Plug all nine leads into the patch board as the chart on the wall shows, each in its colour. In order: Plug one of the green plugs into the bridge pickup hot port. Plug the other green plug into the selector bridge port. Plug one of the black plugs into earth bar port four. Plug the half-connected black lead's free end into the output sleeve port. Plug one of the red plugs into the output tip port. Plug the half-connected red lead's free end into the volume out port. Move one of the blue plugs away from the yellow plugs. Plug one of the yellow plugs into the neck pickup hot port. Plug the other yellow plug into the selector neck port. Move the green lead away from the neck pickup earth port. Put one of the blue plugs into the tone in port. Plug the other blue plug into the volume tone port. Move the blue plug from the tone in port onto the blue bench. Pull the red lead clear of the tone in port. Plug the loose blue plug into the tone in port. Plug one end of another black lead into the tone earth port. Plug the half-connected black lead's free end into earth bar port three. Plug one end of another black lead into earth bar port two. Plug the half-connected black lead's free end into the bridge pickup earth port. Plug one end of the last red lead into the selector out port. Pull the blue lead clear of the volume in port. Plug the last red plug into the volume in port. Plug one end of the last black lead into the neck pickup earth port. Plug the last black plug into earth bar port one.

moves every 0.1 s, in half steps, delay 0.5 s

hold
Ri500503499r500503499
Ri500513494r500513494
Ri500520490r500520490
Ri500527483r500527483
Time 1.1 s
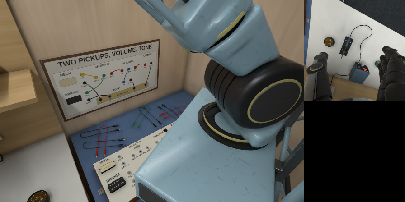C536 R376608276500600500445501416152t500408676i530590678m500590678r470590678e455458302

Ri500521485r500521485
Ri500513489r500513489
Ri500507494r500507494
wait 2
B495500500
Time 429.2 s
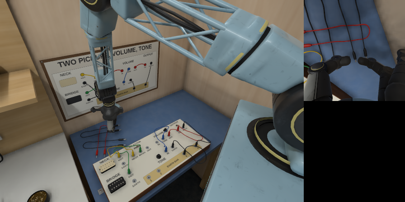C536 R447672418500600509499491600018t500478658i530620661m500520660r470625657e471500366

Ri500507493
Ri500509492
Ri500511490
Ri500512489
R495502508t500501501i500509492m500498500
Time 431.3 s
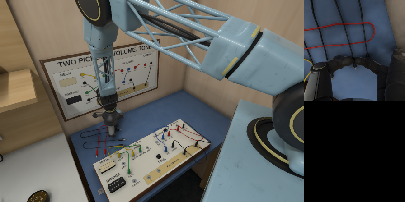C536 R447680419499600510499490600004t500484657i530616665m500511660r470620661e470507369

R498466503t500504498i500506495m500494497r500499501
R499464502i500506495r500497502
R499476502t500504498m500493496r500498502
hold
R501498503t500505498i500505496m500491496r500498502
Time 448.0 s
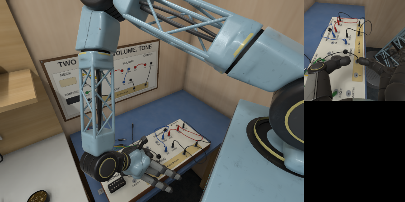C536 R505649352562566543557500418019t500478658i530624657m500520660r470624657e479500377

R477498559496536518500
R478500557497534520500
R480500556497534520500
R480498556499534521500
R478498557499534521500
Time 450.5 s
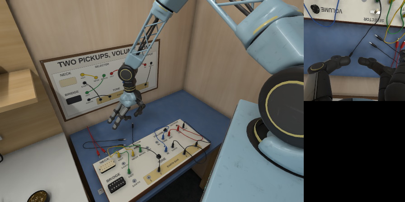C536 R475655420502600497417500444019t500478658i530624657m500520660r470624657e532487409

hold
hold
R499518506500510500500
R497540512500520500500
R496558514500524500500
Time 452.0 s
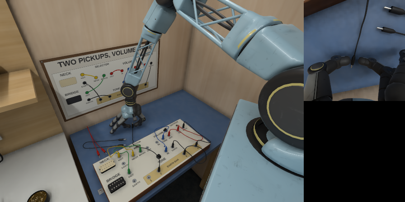C536 R474679426500600500404500473019t500478658i530624657m500520660r470624657e520505411

R500506504t500504501m500496501
hold
Rt500504501m500496501
Rt500503501m500496501
R500508500t500503501m500495501
Rt500503500m500495500
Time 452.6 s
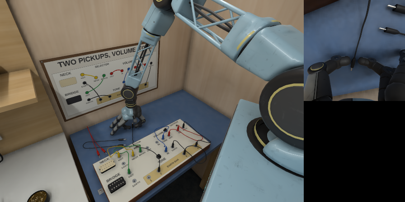C536 R474681425500600500404500473018t500478657i530624657m500519660r470624657e519506411

Rt500499500m500500501
Rt500505497i500499502m500490495r500498501
Rt500511493i500496503m500481488r500495504
Rt500516490i500493506m500474482r500493506
Rt500514492i500492506m500478485r500492506
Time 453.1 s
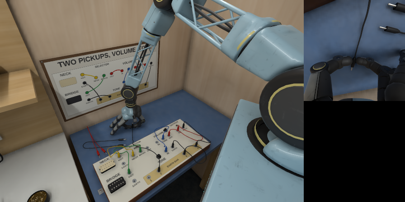C536 R473681426500600500404500473008t500483657i530624657m500514660r470624657e519506411

R502502501t500513494i500492506m500481489r500492506
R502496501t500511495i500492506m500484491r500492506
R502488501t500508497i500492506m500487494r500492506
R500478500t500508496i500493505m500486492r500492505
R500470500t500509495i500493505r500492505
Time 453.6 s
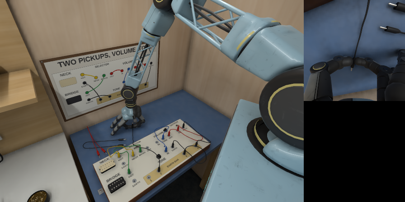C536 R473681426499600500404500473003t500484656i530621660m500510658r470621661e519506412

R500466500t500511495i500493504m500483491r500494504
R500478500
Rt500512494i500496502m500482489r500497502
R501500498
Rt500513492i500498502m500480487r500497501
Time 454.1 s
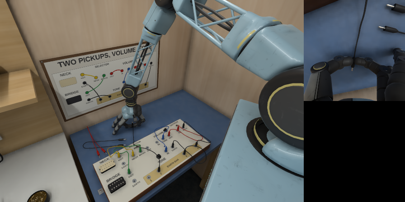C536 R473678426499600500404499473002t500485657i530611667m500510659r470610668e521503411

R501498498498500499500
R503488492496496500500i500497502m500479486r500498501
R503476483491492499500
R506456468485488498500t500514491i500497501m500478485r500498501
R507440455478484493500
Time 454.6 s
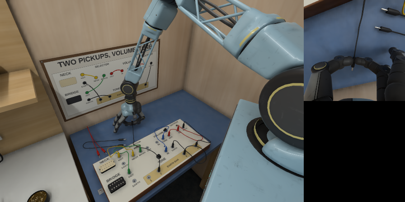C536 R473674426500600500404500473002t500485657i530604671m500510660r470604672e521500411

R511430441474480493500t500515491i500498501m500477484r500497501
R511426429472480492500
R513424423470480491500t500516490i500498501m500475483r500498501
R512424420470480488500e536490506
R511428422471480486500t500516489i500497501m500474481r500498501e526492504
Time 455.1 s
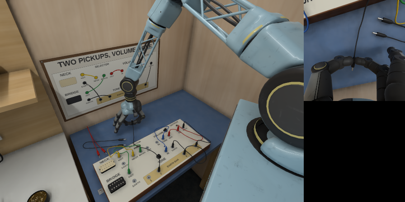C536 R474668421502600492406499467002t500485657i530600673m500510660r470601673e531497414

R512434420471478486500
R511450418472478485500t500517489i500498501r500497502
R511468418472478485500
R510486419473480483500
R512496420474480481500
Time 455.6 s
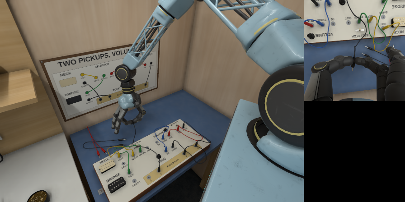C536 R478648402513595471413497451002t500485657i530598675m500510660r470598674e542492415

R510502419474478481500
R509504418477478481500e451554503
R510504419477478481500
R513504419478478479500
R511506418478478479500i500499501m500473480
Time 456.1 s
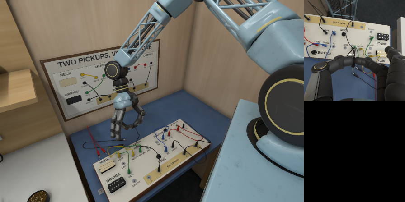C536 R482638381531583454423494436002t500486657i530596676m500510660r470595676e537496415

R510512416479478477500
R510524419480478478500
R511538422482476477500
R508554430483476478500
R506564440483478478500e425612465
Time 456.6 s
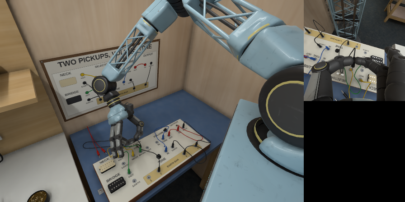C536 R485638362552568448435492424002t500486657i530596676m500510660r470595676e526506415

R506562457488480481500e440602467
R505556473492484486500
R502540485495490492500
R501526494
R500512500
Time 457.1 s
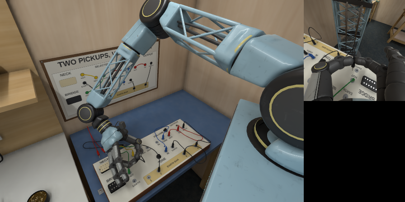C536 R488646342574546451450489414002t500486657i530595677m500510660r470595676e505526408

hold
hold
R500500500
R500502500
R496512502
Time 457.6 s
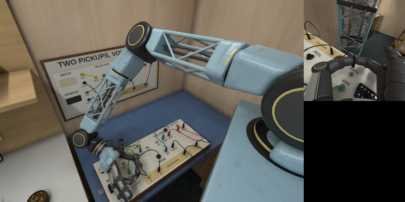C536 R489658335584534458459488410002t500486657i530595677m500510660r470595676e495545401

R493522503
R497522501
R501516498
R501510498t500518489m500472480
R500506500
